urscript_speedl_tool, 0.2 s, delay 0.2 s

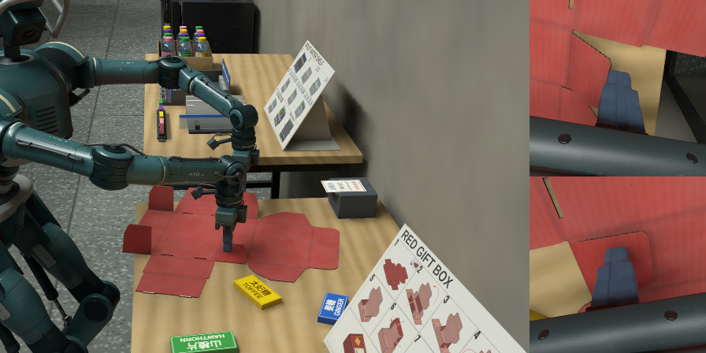R -56 881 1542, 0 100 -1, 12 1 99, 0. L -29 833 1796, 0 100 0, 11 0 99, 0. Base. Camera 1682, 2 41 91, 100 -4 0

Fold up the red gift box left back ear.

speedl(in_tool([0.000, 0.000, 0.000, 0.00, 0.00, 0.00]), a=5) # right
rq_move(254) # right
speedl(in_tool([0.000, -0.115, 0.012, 0.00, 0.00, 0.00]), a=5) # left
rq_move(255) # left
set_base([0.000, 0.000, 0.00])
